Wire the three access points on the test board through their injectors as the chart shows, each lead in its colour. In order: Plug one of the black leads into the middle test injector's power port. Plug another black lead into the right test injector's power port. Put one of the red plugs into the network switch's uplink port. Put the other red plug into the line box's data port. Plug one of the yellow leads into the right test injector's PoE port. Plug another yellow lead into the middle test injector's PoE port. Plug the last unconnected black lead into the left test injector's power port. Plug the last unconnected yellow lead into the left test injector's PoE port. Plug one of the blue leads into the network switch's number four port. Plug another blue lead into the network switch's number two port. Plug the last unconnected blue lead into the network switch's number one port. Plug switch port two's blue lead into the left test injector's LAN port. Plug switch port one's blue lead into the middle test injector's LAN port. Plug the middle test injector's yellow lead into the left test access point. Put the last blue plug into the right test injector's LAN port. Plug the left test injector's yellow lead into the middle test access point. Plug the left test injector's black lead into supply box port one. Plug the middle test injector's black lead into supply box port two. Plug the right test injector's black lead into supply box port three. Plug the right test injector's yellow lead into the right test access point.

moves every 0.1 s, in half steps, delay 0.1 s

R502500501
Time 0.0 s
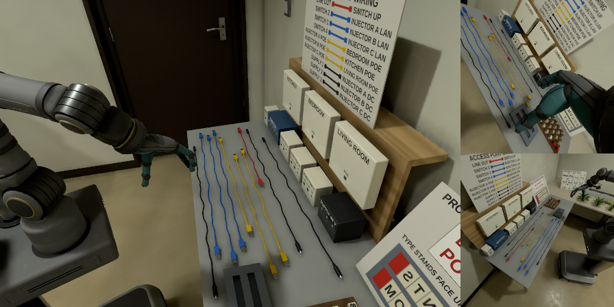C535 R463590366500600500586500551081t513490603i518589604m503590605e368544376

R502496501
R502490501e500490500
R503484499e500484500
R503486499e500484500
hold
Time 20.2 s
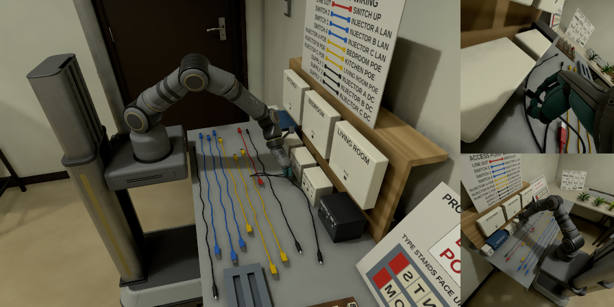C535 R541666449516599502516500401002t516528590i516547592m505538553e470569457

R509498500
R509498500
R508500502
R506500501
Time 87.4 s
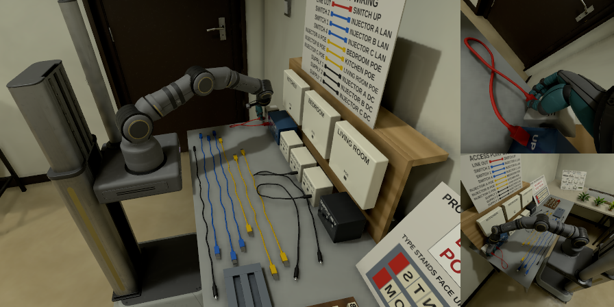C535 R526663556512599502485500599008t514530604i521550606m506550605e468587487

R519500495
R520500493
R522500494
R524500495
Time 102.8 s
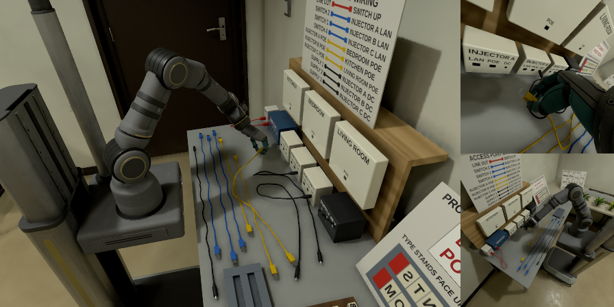C535 R519652469509599511577500437009t513529604i520550605m505551605e457555429

R521500386500548500500
R518500386500550500500
R514500386497550501500
R514504389497550501500
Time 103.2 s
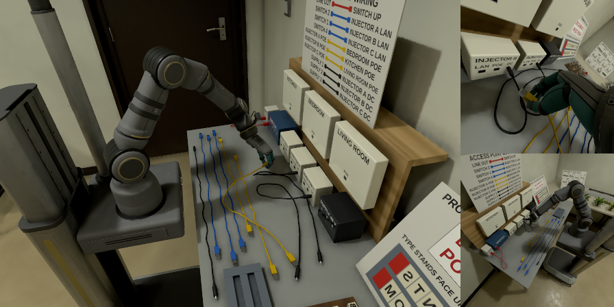C535 R522652448512599509555501417009t513529604i520550605m505551605e458553424

R515510396499548502500
R518518411500542500500
R519522430500532500500
R516520456498522499500
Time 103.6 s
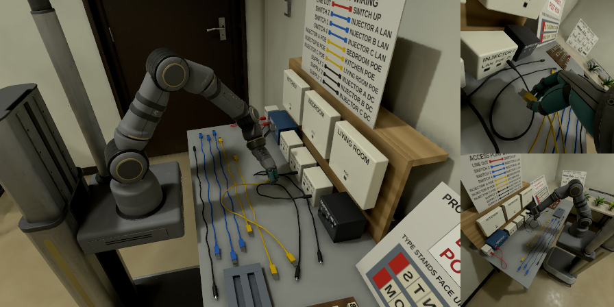C535 R525653429513599504528500404009t513529604i520551605m505551605e460554421

R513514477500512500500
R507508492
R504502497500502500500
hold
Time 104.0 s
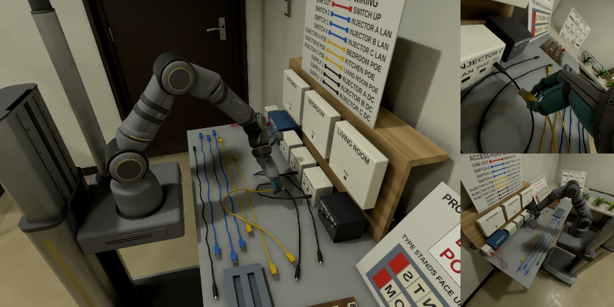C535 R527656423514599503518500402009t513529604i520551605m505551605e463556421

hold
hold
R505502498
R513506501
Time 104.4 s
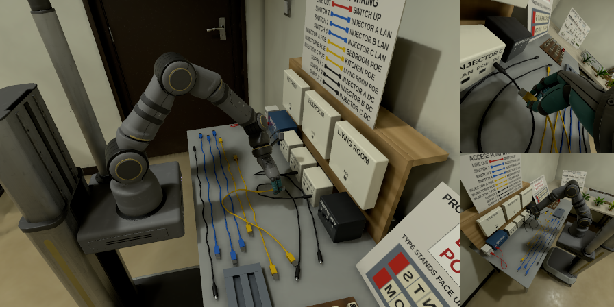C535 R527656423514599502517500402009t513529604i520551605m505551605e463556421

R528512504
R542516507
R552520509
R557520509
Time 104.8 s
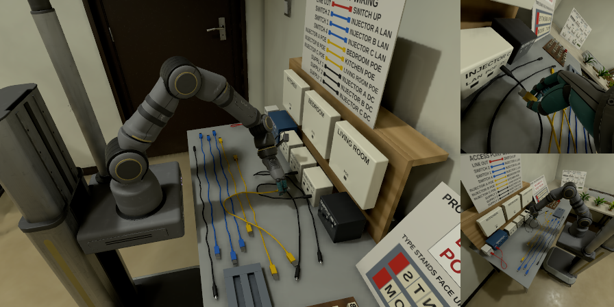C535 R533659424513599502517500402009t513529604i520551605m505551605e467559422

R551520508
R542516507e528532500
R528510504
R517504503
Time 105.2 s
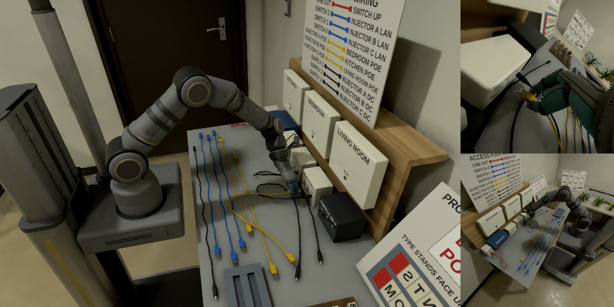C535 R541662426513599502517500401010t513529604i520551605m505551605e473566424

hold
R503500499
hold
hold
R501500498t503514495i499493498
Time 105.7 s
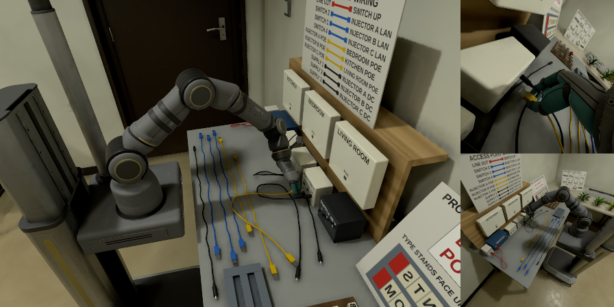C535 R543663426514599502517500402010t513529604i520551605m505551605e474568423

R504500500501498498500t502512496i499494498m499494498
R509500500t502511497m499495498
R511498501t501510497i499494498m500496498
R511498501502500501500t501509497i499495498
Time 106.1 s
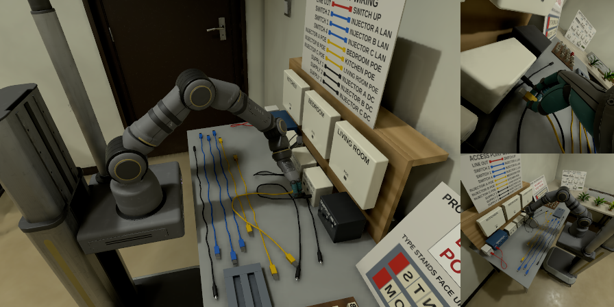C535 R544663426514599503518500402010t514528604i520551605m505551605e474568423

R509498500
R509500500i499496499m500497499
R511500501t501509498
R511500501
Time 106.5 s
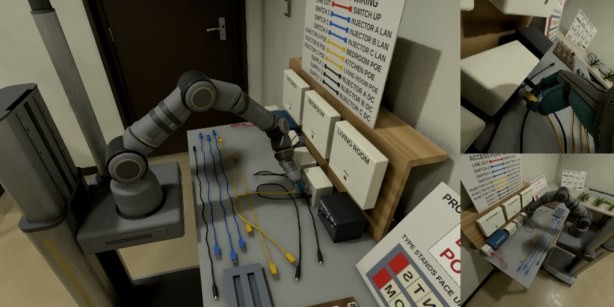C535 R546663427514599503518501402010t514528604i520551605m506551605e475569423

R509498500t500508498
R507498499
R507500499
R507500499
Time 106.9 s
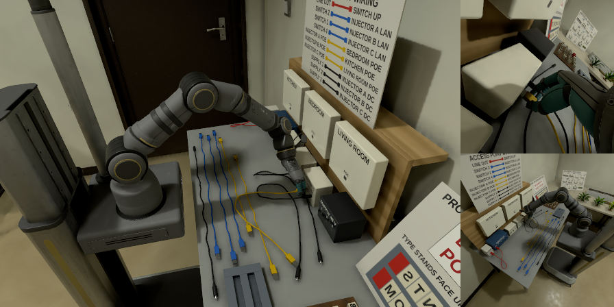C535 R547663427514599503518501402011t514528605i520551605m506551605e476570423

R507500499
R507498499
R509498500
hold
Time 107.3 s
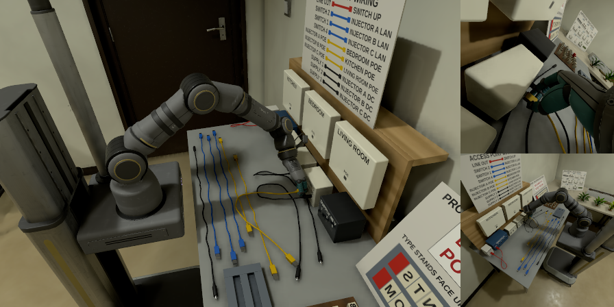C535 R548663427514599503518501402010t513528604i520551605m506551605e476571423

R498500499
R498500499
hold
hold
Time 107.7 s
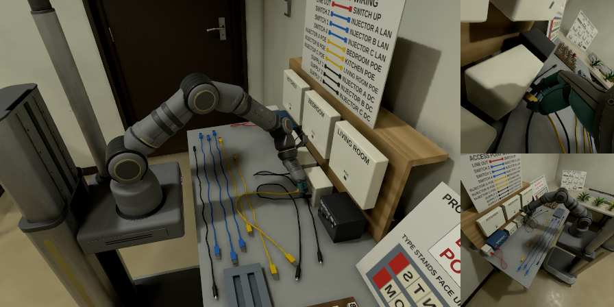C535 R548663427514599503518501402011t513528604i520551605m506551605e476571423

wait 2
Rt503514495i499493498m499493497
R500500500t505527487i498486494m499487493
Rt507539476i496479490m498481489
R499500502t507539475m499480489
Ri495479490m498480489
hold
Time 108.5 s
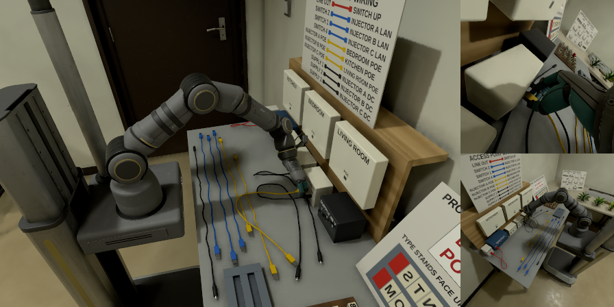C535 R548663427514599503518501402008t514530604i522550605m506550604e476571423

R502500501
R504500500
R508500502
R510500503
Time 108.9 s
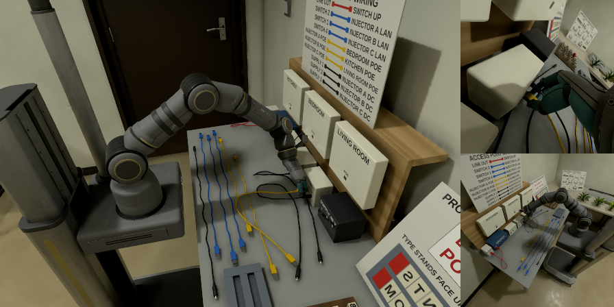C535 R548663428514599503518501402008t514530604i521550605m504550604e476571424

R511500504
R511500504
R511500504
R513500505
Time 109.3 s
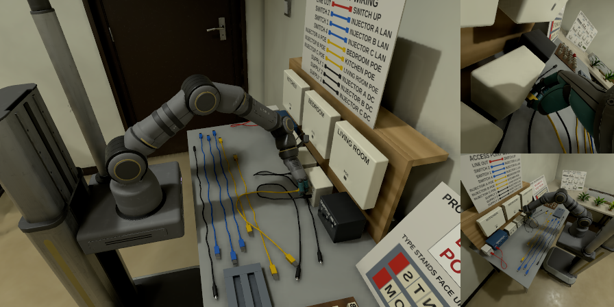C535 R549663428514599503518501402008t513530604i521551605m504550604e477572424

R515500506
R517500507i495478489
R517500507
R517500510
